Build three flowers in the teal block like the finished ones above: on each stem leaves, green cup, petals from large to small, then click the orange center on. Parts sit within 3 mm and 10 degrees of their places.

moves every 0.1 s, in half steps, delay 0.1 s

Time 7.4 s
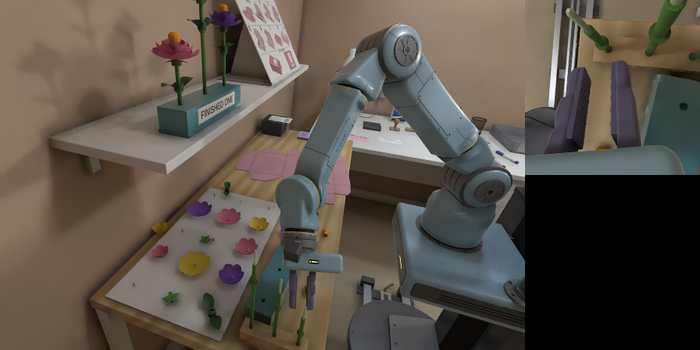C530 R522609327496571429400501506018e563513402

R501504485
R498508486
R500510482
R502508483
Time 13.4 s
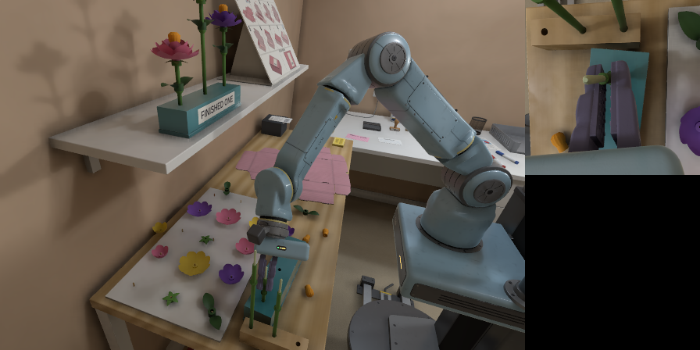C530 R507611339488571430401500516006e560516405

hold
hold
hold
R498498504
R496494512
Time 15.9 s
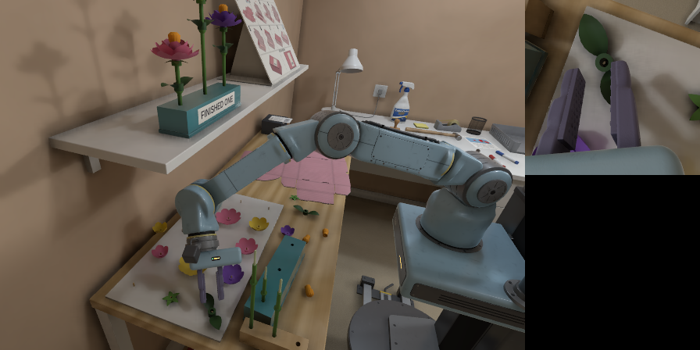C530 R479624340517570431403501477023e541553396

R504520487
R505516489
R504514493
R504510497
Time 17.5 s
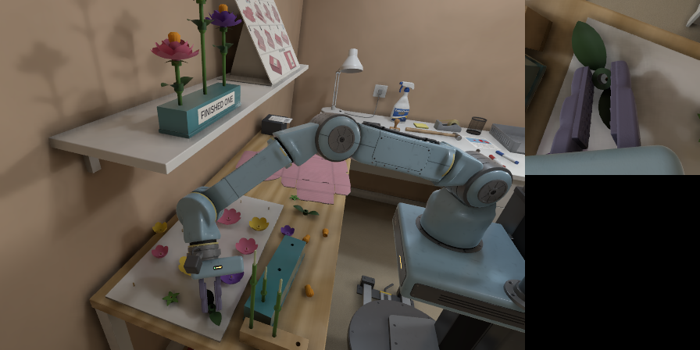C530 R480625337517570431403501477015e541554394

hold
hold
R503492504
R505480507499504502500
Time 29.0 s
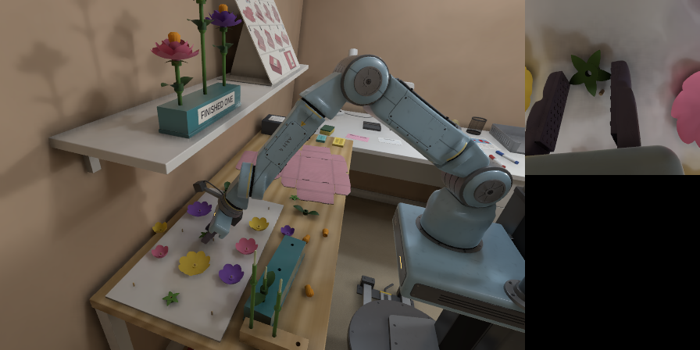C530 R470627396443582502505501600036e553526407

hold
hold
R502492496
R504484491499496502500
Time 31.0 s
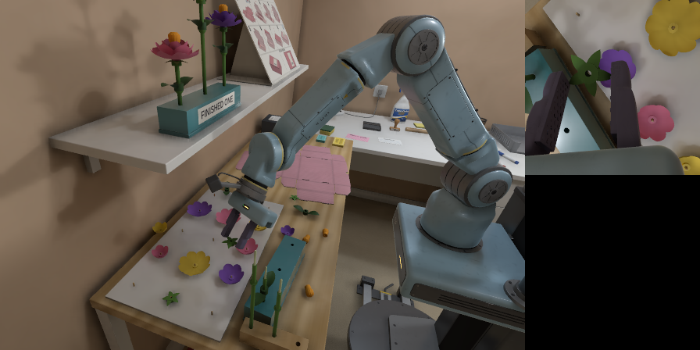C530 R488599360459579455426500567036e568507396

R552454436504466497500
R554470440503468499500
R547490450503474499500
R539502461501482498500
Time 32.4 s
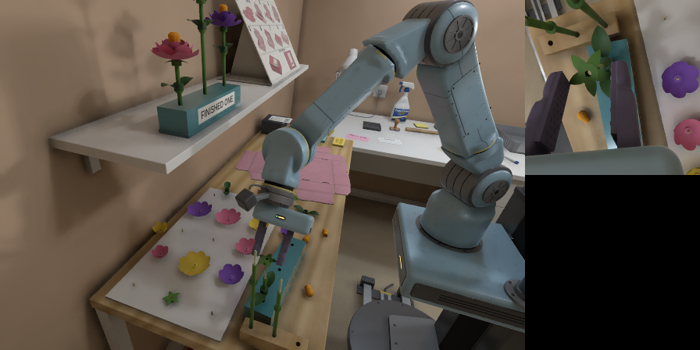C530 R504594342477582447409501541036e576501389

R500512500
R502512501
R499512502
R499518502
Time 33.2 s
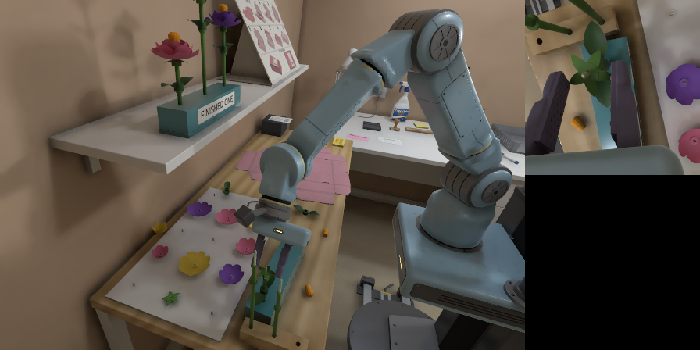C530 R504602342478582447408501540036e572505390

R500510500
R500504500
hold
hold
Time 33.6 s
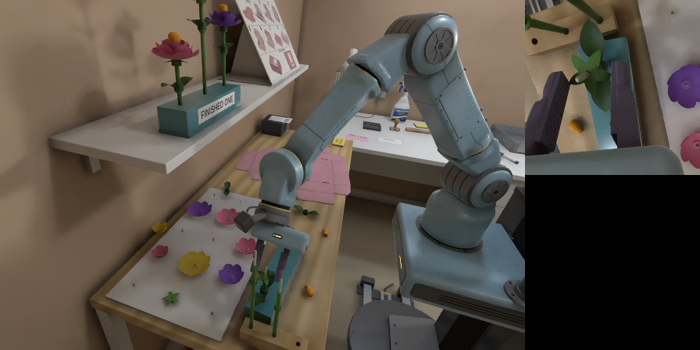C530 R504604342478582447408501540036e570506390

R500500500500500500510
hold
R500500500500500500509
hold
hold
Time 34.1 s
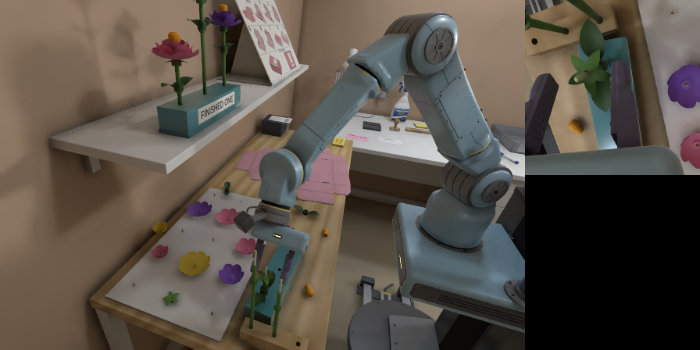C530 R504604342478582447408501540046e570506390

R499494506
R498486513
R501476516
R504474520
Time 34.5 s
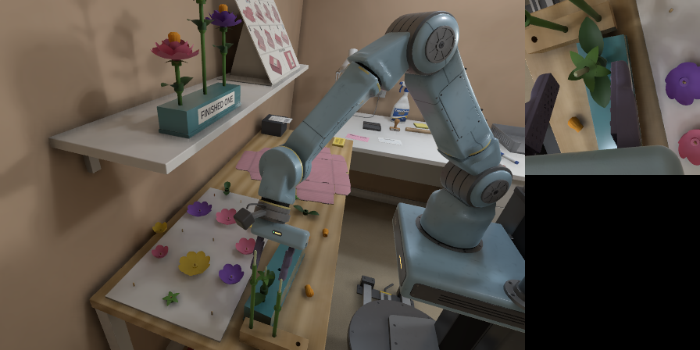C530 R504602344478582447408501540046e571506391

R505480527498502499500
R498492535499506497500
R493504546497512492500
R490514555495520487468
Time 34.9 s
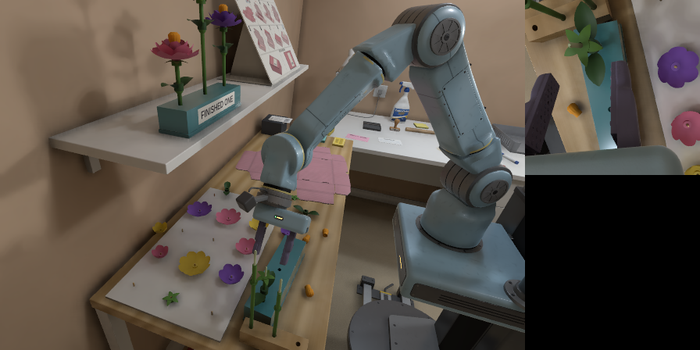C530 R504598350477582447409502542046e574503393

R488520565493526483500
R487522567492528480500
R484524568489528481500
R485526566488528483500
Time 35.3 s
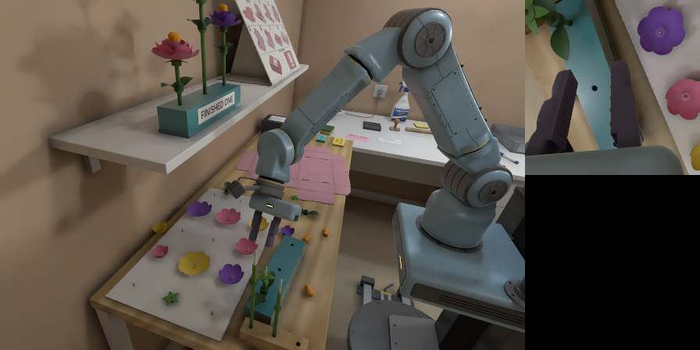C530 R502602363478582447419515557023e571505398

R485528566487530482500
R488526561487530482500
R490528557488530483500
R489526555487530485500
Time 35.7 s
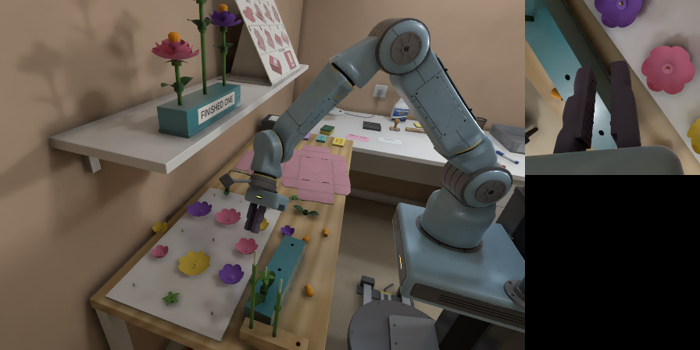C530 R498608377477580444437532571014e566509405

R490524553488530483500
R490522555490528484500
R491520554490528484500
R490518555488530483500
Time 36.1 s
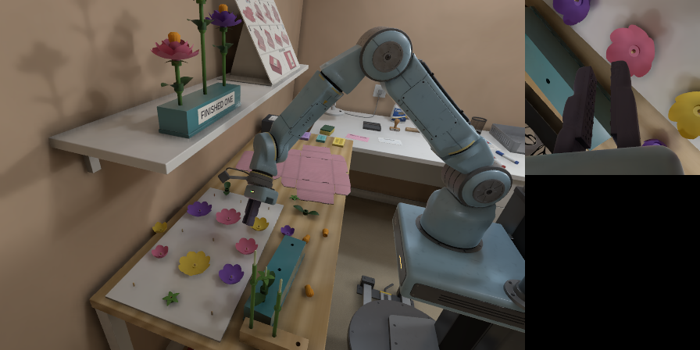C530 R496613389474578443459545579014e563513411

R490516557487528482500
R489516559487528482500
R488514561487528482500
R488514561486528484500
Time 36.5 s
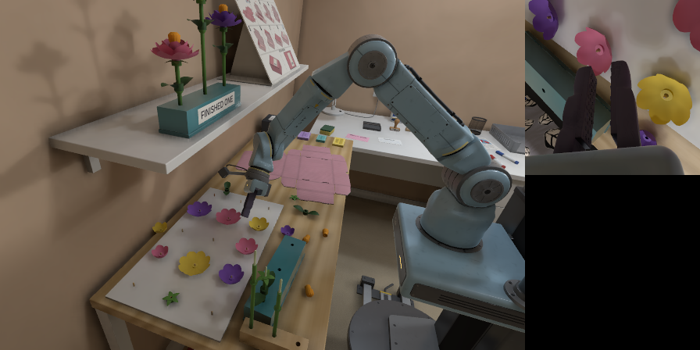C530 R493617402472576441484557581014e560518417

R487514563484528488500
R486516564482530487500
R486514560483526489500
R485514557483524494500
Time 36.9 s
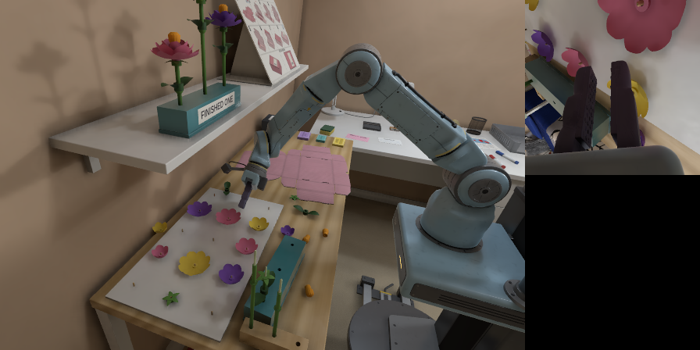C530 R491620416467572438508567574014e557523425

R486516551487520496500
R485518544490514497500
R487518527494506499500
R490512511498502499500
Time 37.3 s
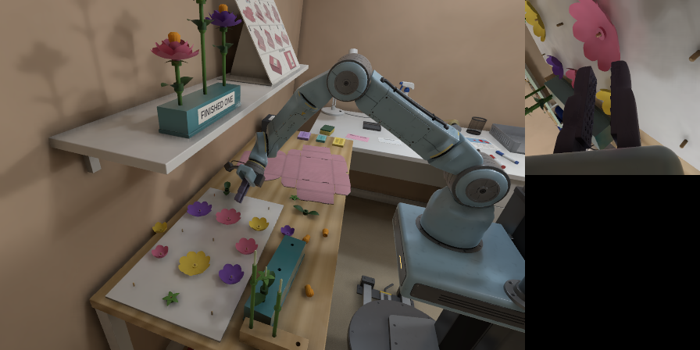C530 R487623427461566436521574564014e555530433

R495508502
hold
R500500500
hold
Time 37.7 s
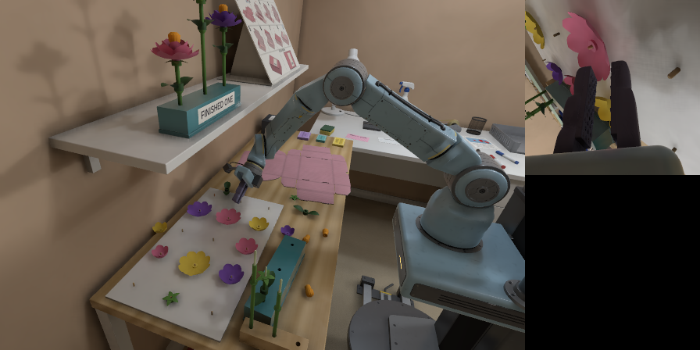C530 R486625429460566436522574563014e554532434

hold
hold
R494506490
R488512483499500502500
R487516480
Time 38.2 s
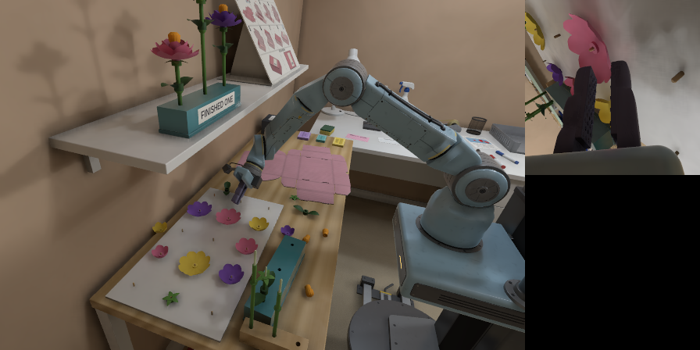C530 R485626427460566436522574563014e554533433

R490514484
R493508488
R495506491
R496504494
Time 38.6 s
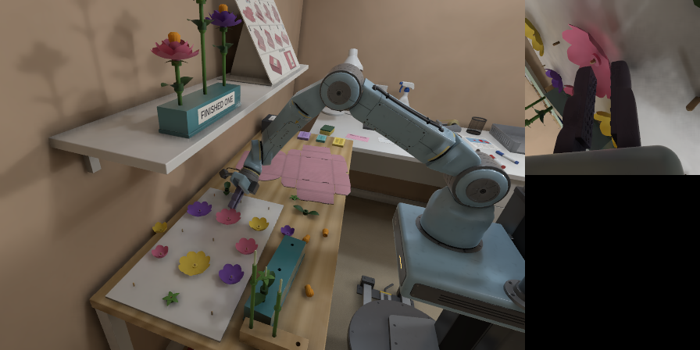C530 R483628424460565436521575563014e552535432

hold
hold
R500502500500500500486
hold
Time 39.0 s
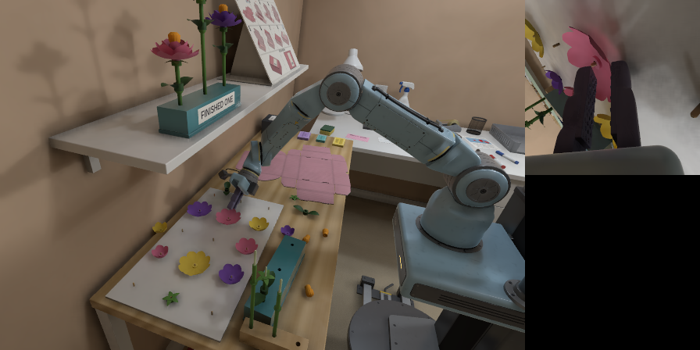C530 R483629423460565436521575563013e552535432

R500500500
hold
hold
hold
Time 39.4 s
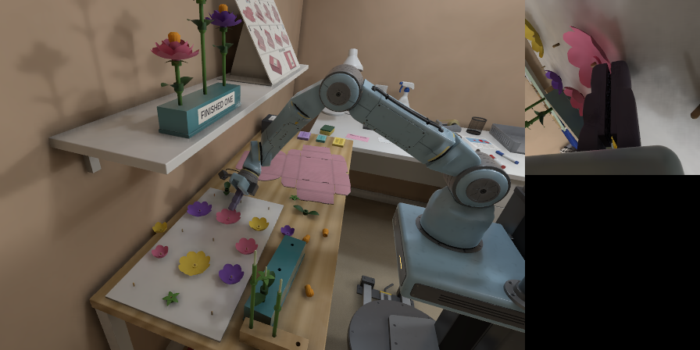C530 R483629423460565436521575563001e552535432

R500498500
R500486500
R500472500
R500478500
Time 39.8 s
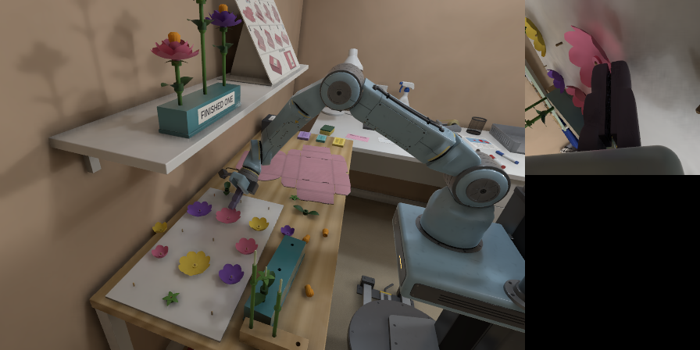C530 R483627423460565436522575563001e552535431

R500492500
hold
hold
R503492495
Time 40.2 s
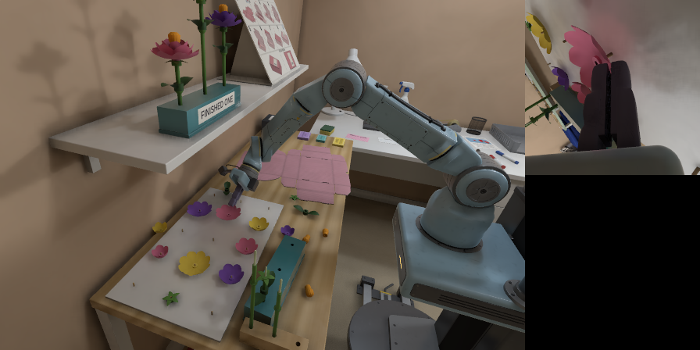C530 R483625423460565436521575563001e553533431

R505484485
R511474463
R517468444500502500500
R522462424500504500500e526446461
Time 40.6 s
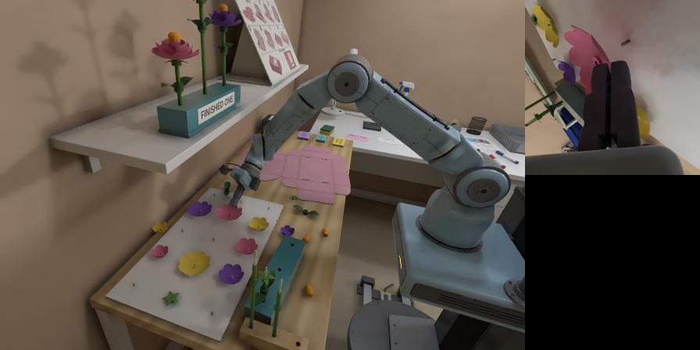C530 R485621418460565436522575563001e554529428

R528458411500506500500
R532454409500506500500
R532452409500504500500
R533446411500504500500
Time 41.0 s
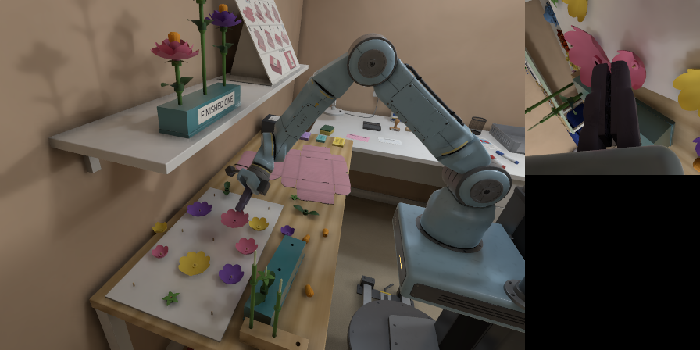C530 R491611398457565438524575562001e561517418

R533442416502504501500
R535438417502504501500
R535442417
R534448414500502500500
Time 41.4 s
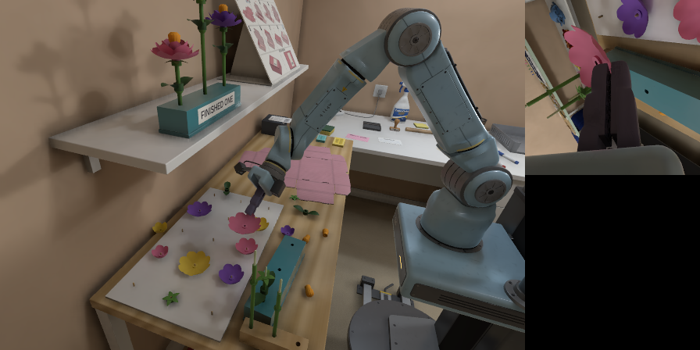C530 R499598379455566440526574562001e572504406

R534454410
R532464409501502503500
R528474411
R524490425
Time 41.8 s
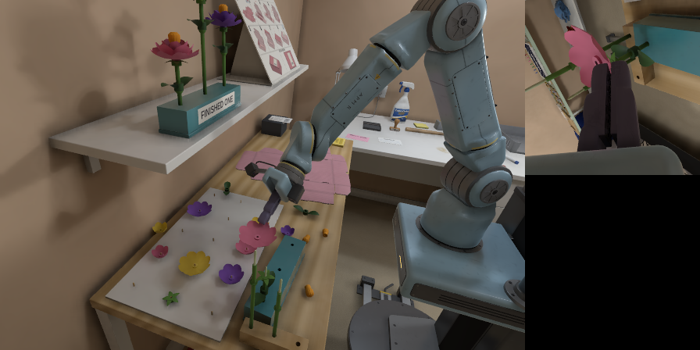C530 R506589360453566441526574562001e582496397

R519504443
R511514468
R504516487
R500510496
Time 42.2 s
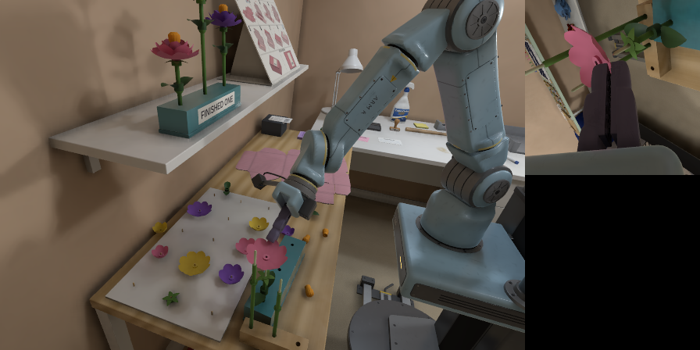C530 R509591349453566441526574562001e585495391

hold
hold
hold
R502506501
R502512501
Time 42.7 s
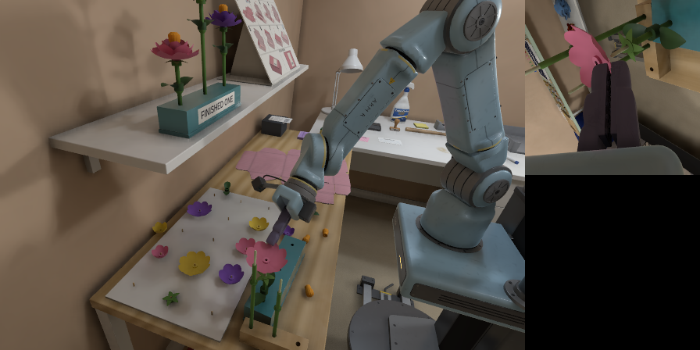C530 R509591349453566441526574562001e584496390

R500514500
R500512500
R502510501
R500512500
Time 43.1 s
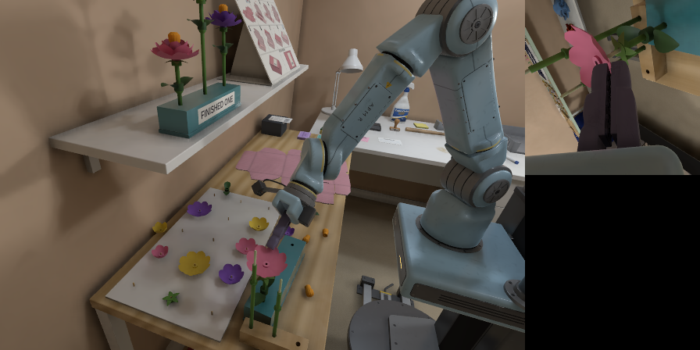C530 R510594349453566441526574562001e582497390

R500516500
R500518500
R499518502
R499518502
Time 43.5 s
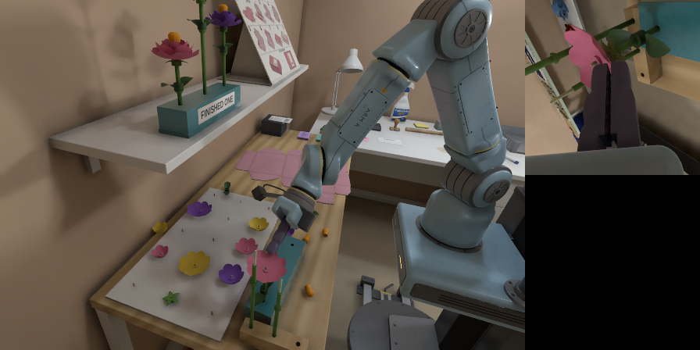C530 R510598349453566441526574562001e580498389

R500514500
R500508500
R500504500
hold
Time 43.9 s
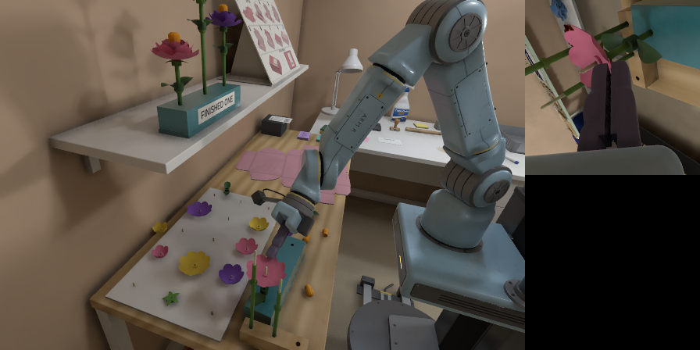C530 R510600349453566441526574562001e578500388

hold
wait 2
R500500500500498500510
R500500500500498500506
hold
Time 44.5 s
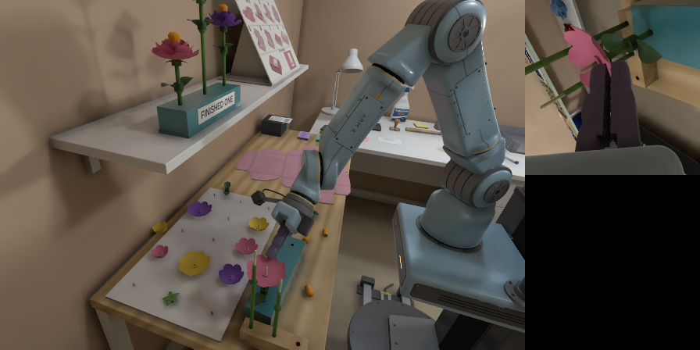C530 R510600349454565440525574562007e578500388

hold
R503500504
R506498510
R512490517
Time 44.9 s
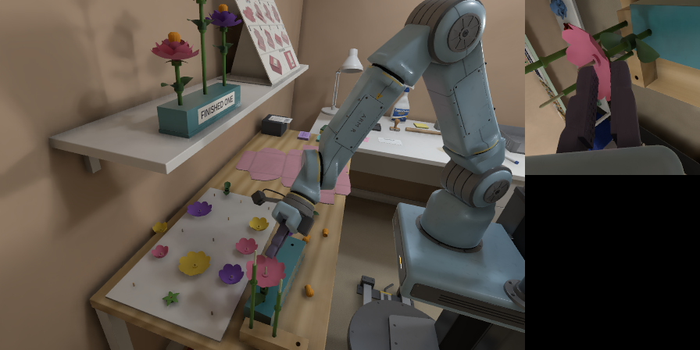C530 R510600349454566440525574562012e578500389

R514482521
R513482524501500498500
R505488527504498500500
R497498532509494500500
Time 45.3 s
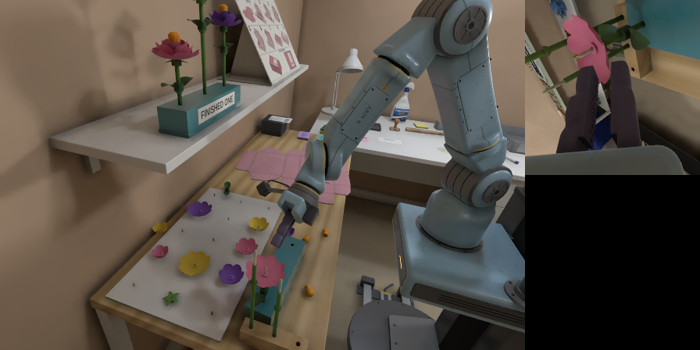C530 R513597354454566440525574562012e582497391

R490506538515488501500
R484510541521484503540
R483514543526482506540
R482516545528480507540
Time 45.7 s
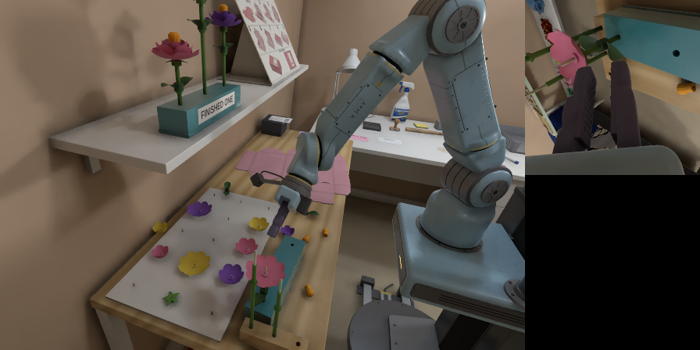C530 R510598363458572445517565574018e581497395

R480518546527480509540
R481520544525480512528
R484520541525478512500
R486522538526478511500
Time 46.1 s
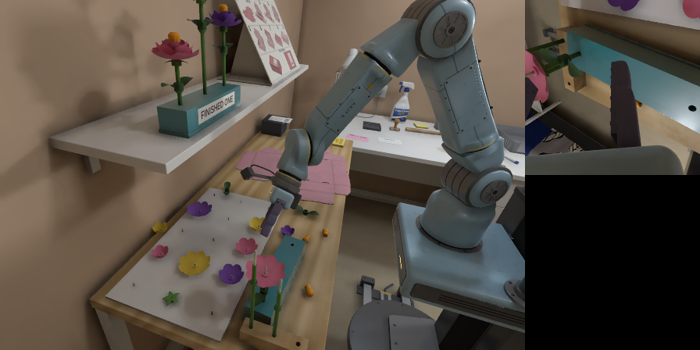C530 R506602372460579454500550587066e578499396

R488526534524478510500
R489526530525476508500
R489528530526476506500
R485530530526478506500
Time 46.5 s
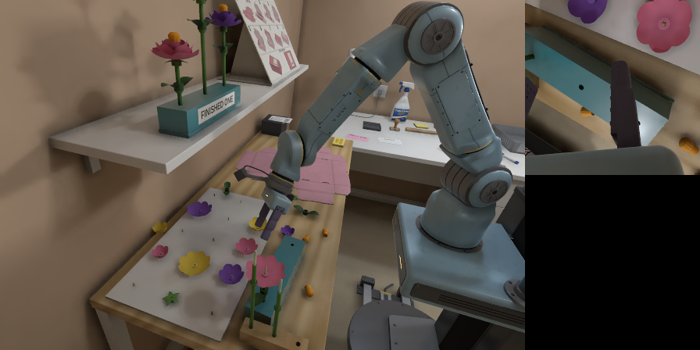C530 R503608380462585463481531593066e575501396

R480530535525478503500
R478530536527478504500
R479526530523480507500
R480524526520484505500
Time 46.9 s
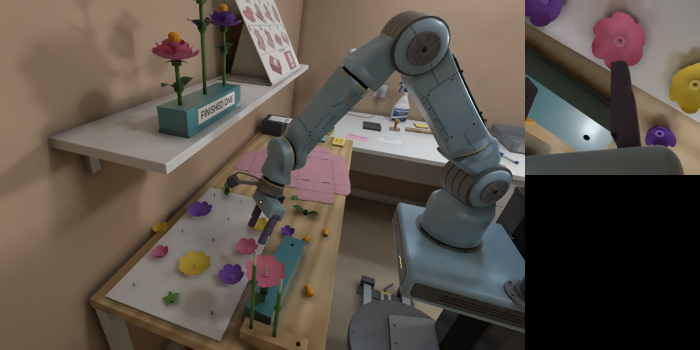C530 R499615387464589474464512592066e570506395

R481526524515488505500
R483524516511492505500
R488518510505496503500
R495512502
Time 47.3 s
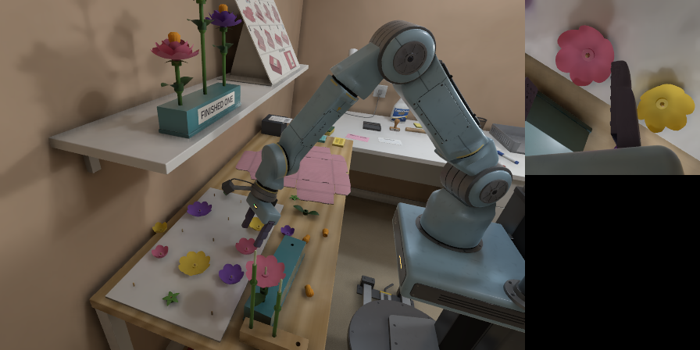C530 R495620392462590480456501590065e565510396

hold
hold
R500500500
hold
R498506499
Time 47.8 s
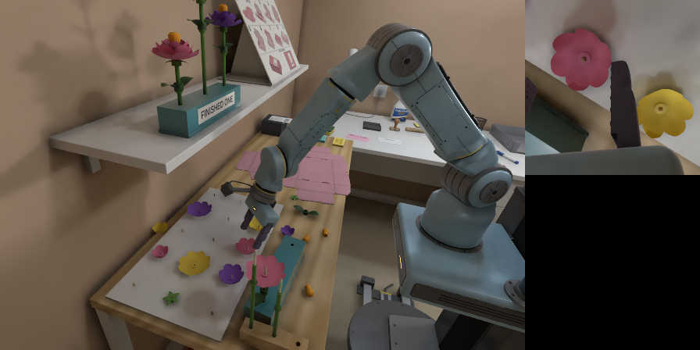C530 R495621392462590480456501590066e564511396

R496516498
R495524497498500499500
R493526496
R496522496
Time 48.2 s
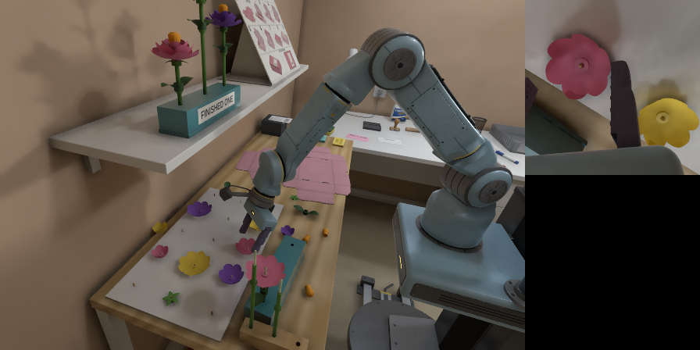C530 R494625391462590480456502590066e562513397

R496518496
R497512496
R500508496
hold
